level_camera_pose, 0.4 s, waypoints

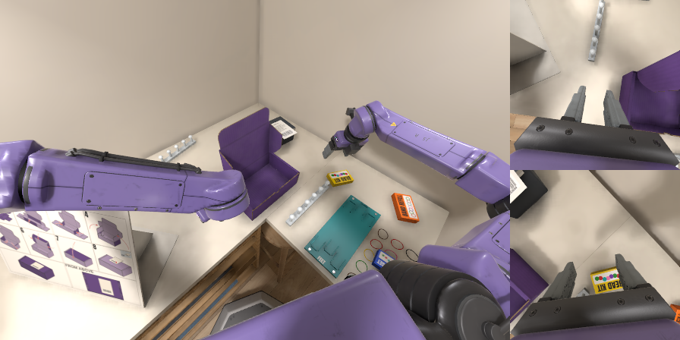R 307 498 500, -5 95 31, 99 0 14, 73. L -124 454 252, -34 87 37, 73 -1 68, 35. Base. Head -18 50. Camera 594, 0 77 64, 100 0 0
R577625375495595531599500514073 L469613313466587537573499568035 B500500500 E500500

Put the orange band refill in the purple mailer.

R578625374496595531599500514073 L468613313466587537573499569035 B499500495
